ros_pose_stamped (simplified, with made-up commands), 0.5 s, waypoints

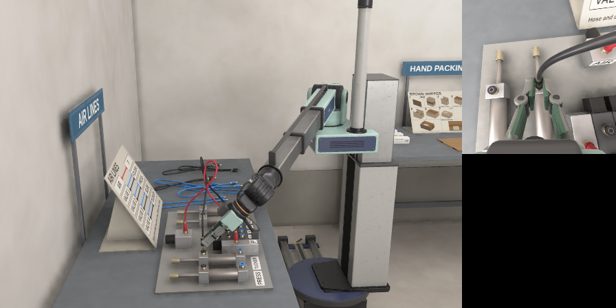R 633 865 916, 71 -5 -70, -7 -100 0, 12. Base. Camera 629 2213 1591, -5 -96 -28, -100 6 -1
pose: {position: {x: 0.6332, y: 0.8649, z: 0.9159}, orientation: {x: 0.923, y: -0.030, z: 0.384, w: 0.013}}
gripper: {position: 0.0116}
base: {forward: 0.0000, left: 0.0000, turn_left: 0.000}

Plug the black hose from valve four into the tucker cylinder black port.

pose: {position: {x: 0.6332, y: 0.8650, z: 0.9032}, orientation: {x: 0.921, y: -0.029, z: 0.387, w: 0.014}}
gripper: {position: 0.0000}
base: {forward: 0.0000, left: 0.0002, turn_left: 0.000}
